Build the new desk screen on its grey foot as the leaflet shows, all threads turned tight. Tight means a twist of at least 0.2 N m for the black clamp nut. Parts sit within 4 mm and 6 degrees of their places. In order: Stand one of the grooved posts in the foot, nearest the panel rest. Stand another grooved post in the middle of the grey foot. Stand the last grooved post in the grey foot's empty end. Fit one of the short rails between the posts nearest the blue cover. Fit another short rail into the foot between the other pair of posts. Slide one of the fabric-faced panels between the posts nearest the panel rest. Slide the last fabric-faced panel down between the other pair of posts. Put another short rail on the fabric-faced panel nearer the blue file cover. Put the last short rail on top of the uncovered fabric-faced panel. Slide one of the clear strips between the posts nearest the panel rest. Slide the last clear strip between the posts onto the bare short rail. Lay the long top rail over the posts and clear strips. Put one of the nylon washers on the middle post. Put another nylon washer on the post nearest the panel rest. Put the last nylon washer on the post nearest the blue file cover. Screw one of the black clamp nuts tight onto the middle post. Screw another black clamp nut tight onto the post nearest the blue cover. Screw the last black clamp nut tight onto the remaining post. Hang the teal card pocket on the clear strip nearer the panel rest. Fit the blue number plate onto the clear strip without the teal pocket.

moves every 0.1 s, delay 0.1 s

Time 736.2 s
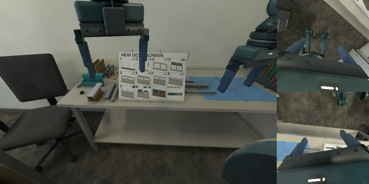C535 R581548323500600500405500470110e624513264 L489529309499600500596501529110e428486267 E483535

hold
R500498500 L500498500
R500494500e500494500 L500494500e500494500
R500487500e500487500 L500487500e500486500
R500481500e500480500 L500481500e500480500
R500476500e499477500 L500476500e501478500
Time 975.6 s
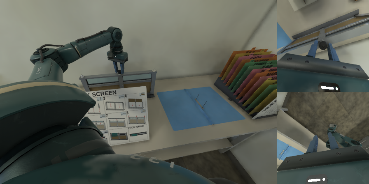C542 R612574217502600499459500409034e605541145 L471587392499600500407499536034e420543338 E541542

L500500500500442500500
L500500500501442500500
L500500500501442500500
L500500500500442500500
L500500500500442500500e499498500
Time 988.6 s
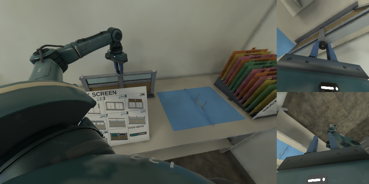C542 R612574217502600499459500409034e605541145 L471587392499600501417499556025e420544338 E541542

L500500499500475500509
L500500499500460500500
L500500500500450500500
L500500501500445500500
L500500500500444500500
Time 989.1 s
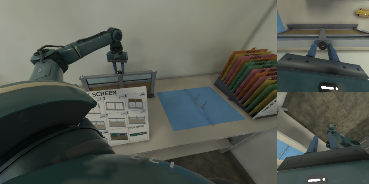C542 R612574217502600499459500409034e605541145 L471588392499600500400499498034e420544338 E541542

L500500500501444500500
L500500500501444500500e498497500
L500500500500444500500
L500500500500443500500
L500501500500444500500
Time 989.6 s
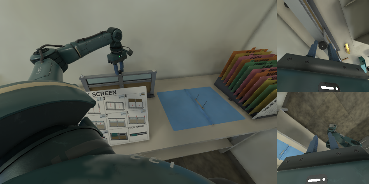C542 R612574217502600499459500409034e605541145 L471587392499600500449499414034e420543338 E541542

L500500500501444500500
L500500500501444500500
L500500500500443500500
L500500500500444500500
L500500500501444500500e500498501
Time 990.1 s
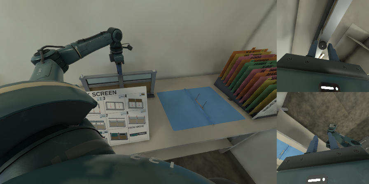C542 R612574217502600499459500409034e605541145 L471587392499600500545500411034e420544338 E541542

L500500500501444500500
L500499500501443499500
L500500500500444499500
L500500500500444500500
L500500500500444500500
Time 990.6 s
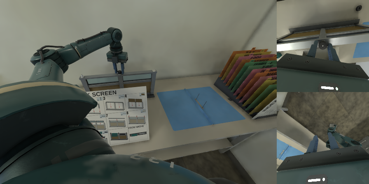C542 R612574217502600499459500409034e605541145 L471587392499600500600501490034e420544338 E541542

L500500500501444500500e500498501
L500500500501444500500
L500500500500443500500
L500500500500443500500
L500500500501443500500
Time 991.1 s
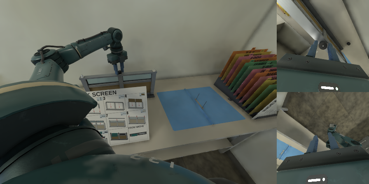C542 R612574217502600499459500409034e605541145 L471587392499600500553501585034e420544338 E541542

L500500500501444500500
L500500500501445500500
L500500500500454499500e498496500
L500500500500469500486
L500500500500493500500
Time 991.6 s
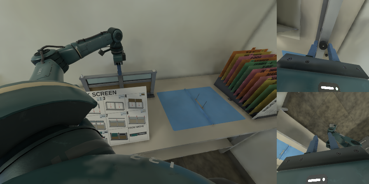C542 R612574217502600499459500409034e605541145 L471587392499600500476500597034e420544338 E541542

L501500500500517500500
L501500499500537500500
L500500499499550500500
L500500499499556500492
L501500499499558500500
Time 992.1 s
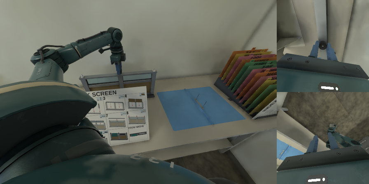C542 R612574217502600499459500409034e605541145 L471587392499600501535500594025e420544338 E541542

L501500499499556500500
L501500499499556500500
L501500499499557500500
L500500499499557501500
L500500499499556501500e501497502
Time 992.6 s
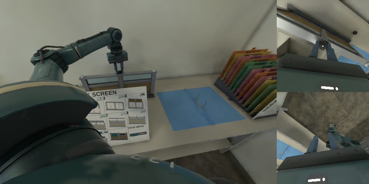C542 R612574217502600499459500409034e605541145 L471587392500600501595500530025e420544338 E541542

L500500499499556501500
L501500499499557501500
L500500499499556501500
L500500499499557501500
L500500499499557501500
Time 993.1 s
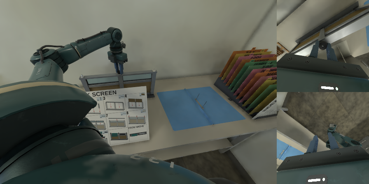C542 R612574217502600499459500409034e605541145 L471587392499600500577501436025e420544338 E541542

L501500499499557500500
L501500500501481500500
L501500500501459500500
hold
hold
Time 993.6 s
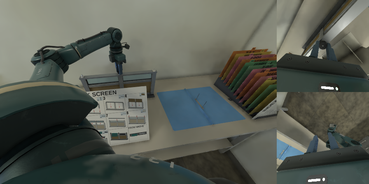C542 R612574217502600499459500409034e605541145 L471587392499600500565501424024e420544338 E541542

L501500500500499500505
L501500500500499500490
hold
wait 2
L501500500500503500500
L501500500500509500500
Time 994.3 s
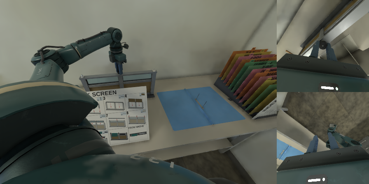C542 R612574217502600499459500409034e605541145 L471587392499600500566501425023e420545338 E541542

L501500500500512500500
hold
hold
hold
L501500500500507500500
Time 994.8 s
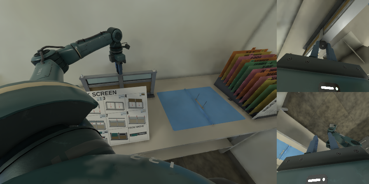C542 R612574217502600499459500409034e605541145 L471587392499600500558501419023e420545338 E541542

L501500500500513500500
L501500500500516500500
L501500500500516500500
L501500500500516500500
L501500500500516500500
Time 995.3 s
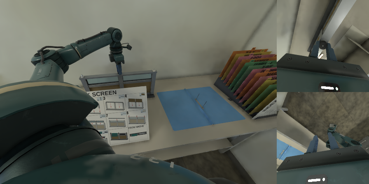C542 R612574217502600499459500409034e605541145 L471587392499600500539500408023e420545338 E541542

L501500500500517500500
L501500500500516500500
L501500500500511500500
hold
hold
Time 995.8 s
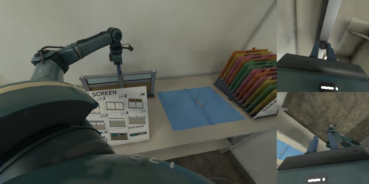C542 R612574217502600499459500409034e605541145 L471587392499600500518500402023e420545338 E541542

L501500500500501500517
hold
hold
hold
hold
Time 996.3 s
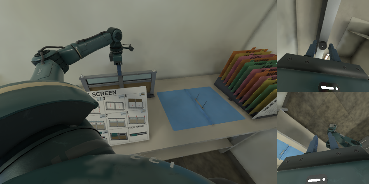C542 R612574217502600499459500409034e605541145 L471587392499600500517500401040e420545338 E541542

hold
L500494500500500500504
L500487500
L500479500500499501500
L499476500500498502500e505493504
L499479500499497503500e505493504
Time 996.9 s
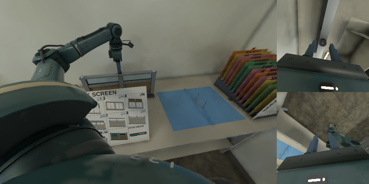C542 R612574217502600499459500409034e605541145 L471581392498600500518501402044e421544339 E541542

L498485500499497503500
L499492500
hold
hold
hold
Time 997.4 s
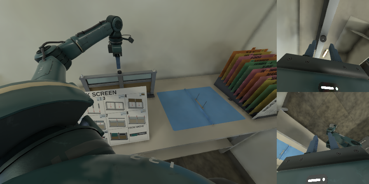C542 R612574217502600499459500409034e605541145 L470576392495600499521500402044e423542340 E541542

B501499500
B505496500
B511491500
B517486500
B522482500
B527477500
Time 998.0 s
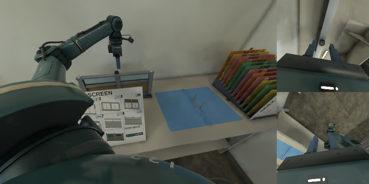C542 R612574217502600499459500409034e603541144 L470576392495600499521500402044e422542340 E541542

B532473500
B536470500
B540467500
B543465500
B545463500
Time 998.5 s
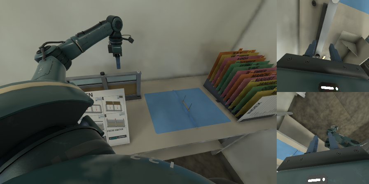C542 R612574217502600499459500409034e602541144 L471576392495600499521500402044e420542339 E541542

B546462500
B548461500
B547461500
B547461500
B545462500
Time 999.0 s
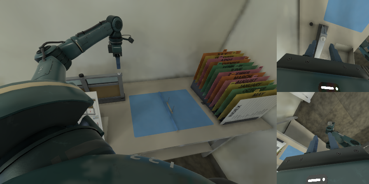C542 R612574217502600499459500409034e602541144 L470576392495600499521500402044e420542339 E541542

B543464500
B540467500
B537470500
B534472500
B529476500
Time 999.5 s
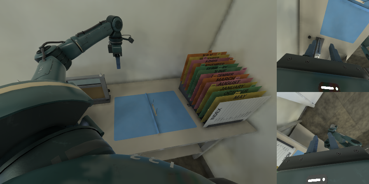C542 R612574217502600499459500409034e602541144 L470576392495600499521500402044e421542339 E541542

B523481500
B518485500
B512490500
B507495500
B502498496
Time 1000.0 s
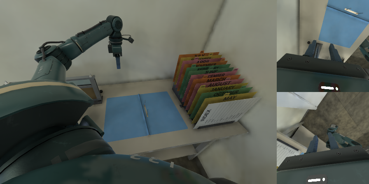C542 R612574217502600499459500409034e604541145 L470576392495600499521500402044e422542340 E541542

B500500485
B499500468
B500500451
B500500439
B501500432
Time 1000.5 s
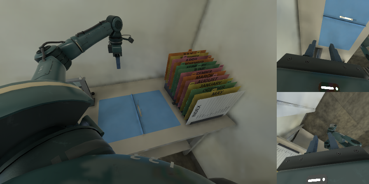C542 R612574217502600499459500409034e607541147 L470576392495600499521500402044e420542338 E541542

B500500431
B500500432
B500500440
B500500452
B500500469
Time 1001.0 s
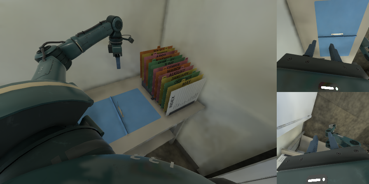C542 R612574217502600499459500409034e605542145 L470576392495600499521500402044e423542340 E541542

B500500485
hold
hold
hold
hold
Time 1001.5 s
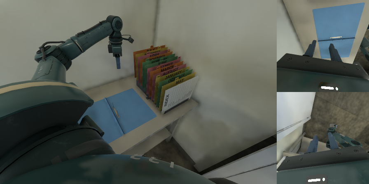C542 R612574217502600499459500409034e605541145 L470576392495600499521500402044e423542340 E541542

hold
E507498
E529491
E562482
E594472
E614467
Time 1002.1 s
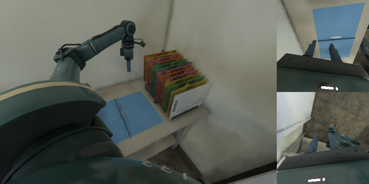C540 R609575201502600499447500415034e592542131 L494577394495600500507500400044e439543349 E549540

E616466
E599472
E565481
hold
hold
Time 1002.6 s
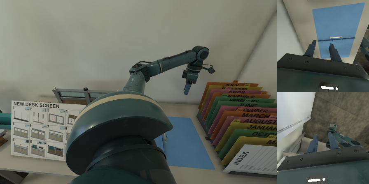C532 R581578151501600498412500452034e532545098 L574580376496600502457500410044e505546363 E578531

hold
hold
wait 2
L493504504500499501500
L484509508501498502500
L471517515501497503500
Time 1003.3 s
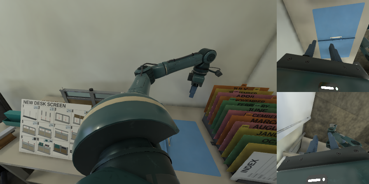C531 R579578149501600498411500454034e529545097 L577580375496600502455500410044e508546363 E580531

L461522520502497504500
L453527525502496505500
L450529526502495505500
L448530527502495505500
L447530527502495505500
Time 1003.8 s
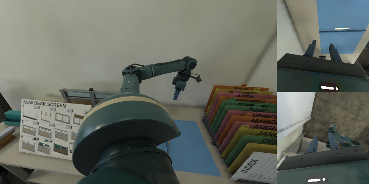C531 R579578149501600498411500454034e529545097 L557592385488599505462500408044e491546364 E580531

L448529526502495506500
L449529526502495506500
L448530527502495506500
L448530527502495506500
L448529527502495506500
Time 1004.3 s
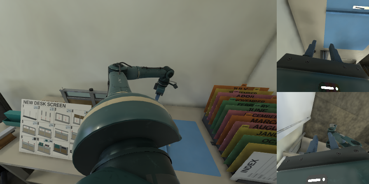C531 R579578149501600498411500454034e529545097 L530608399478597507470500405044e476543362 E580531

L448529527501495505500e490498497
L448529527501495505500e493502498
L448530526502495506500
L448530526502495506500
L449529526501495506500
